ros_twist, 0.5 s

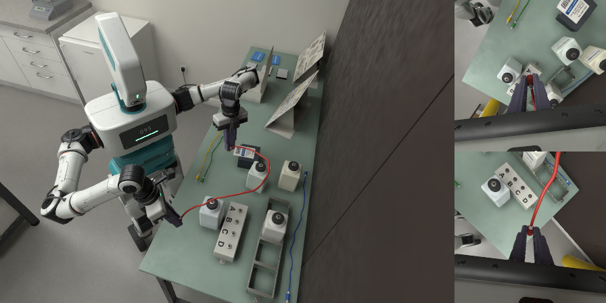R 541 -90 378, 22 30 -93, 95 -28 14, 14. L 381 255 380, 12 -4 -99, 14 99 -3, 14. Base. Camera 944 -240 1217, -50 42 -76, 61 79 5

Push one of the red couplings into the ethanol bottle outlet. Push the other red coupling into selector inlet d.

right_twist: {linear: {x: -0.027, y: 0.163, z: 0.154}, angular: {x: 0.38, y: 0.09, z: 0.16}}
right_gripper: {position: 0.000}
left_twist: {linear: {x: 0.239, y: 0.059, z: 0.100}, angular: {x: -0.01, y: -0.30, z: 0.11}}
left_gripper: {position: 0.000}
cmd_vel: {linear: {x: 0.000, y: 0.000}, angular: {z: 0.000}}
